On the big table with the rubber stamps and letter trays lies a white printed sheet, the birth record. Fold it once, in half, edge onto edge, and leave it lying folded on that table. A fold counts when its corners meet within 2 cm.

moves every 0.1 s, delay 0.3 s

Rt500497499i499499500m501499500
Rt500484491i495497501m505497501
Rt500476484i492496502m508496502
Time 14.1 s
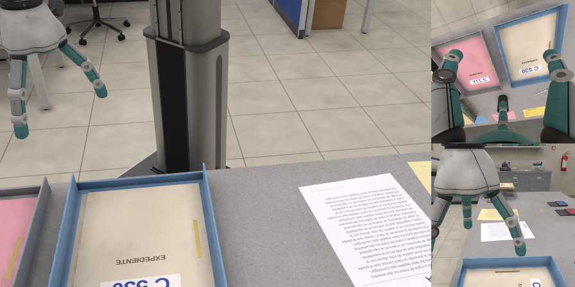C536 R438581392500600500579500438142t500418647i571541647m429541647e440520418

Rt500477484i492495502m508495502
Rt500484487i492495501m508495501
Ri493496500m507496500
Ri494497500m506497500
Ri494496500m506496500
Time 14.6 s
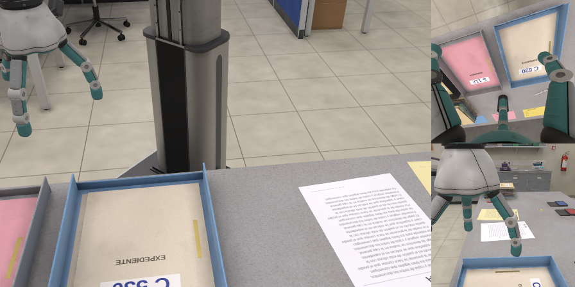C536 R438581392500600500579500438142t500392629i561535649m439535649e440520418

Ri493496500m507496500
Ri494496499m506496499
Ri494497499m506497499
Ri495497498m505497498
Ri496498499m504498499
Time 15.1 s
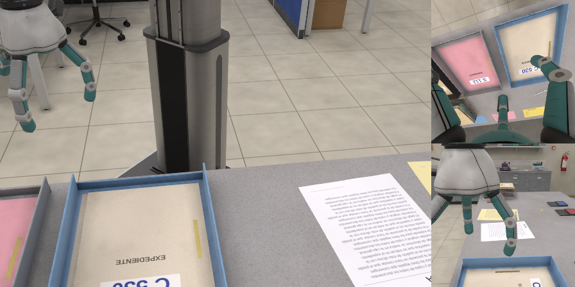C536 R438581392500600500579500439137t500388626i551529648m449529648e440520418

hold
R503500500
R515500500500497500500
R530500499500494501500
R546500498500491501500
R557500497500490501500
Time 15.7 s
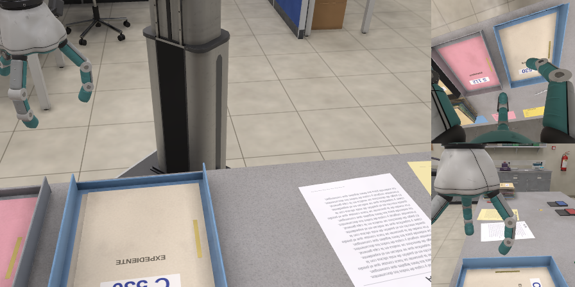C536 R439581392500600500579500439129t500388626i546526647m454526647e442520418

R563500498500489502500
R564500498500488502500
R563500498500488501500
R562500497500488501500
R562500497500488501500
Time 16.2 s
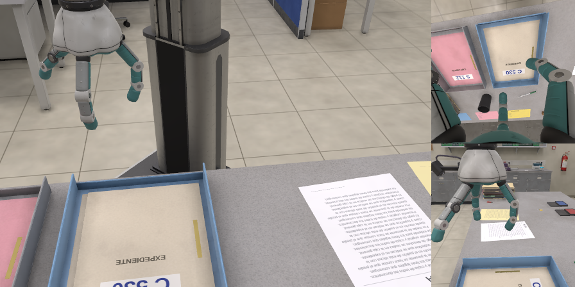C536 R465581391497600500588503453129t500388626i546526647m454526647e467520416

R563500497500488501500
R563500498500489501500
R563500498500489501500
R563500498500488501500
R563500497500488501500
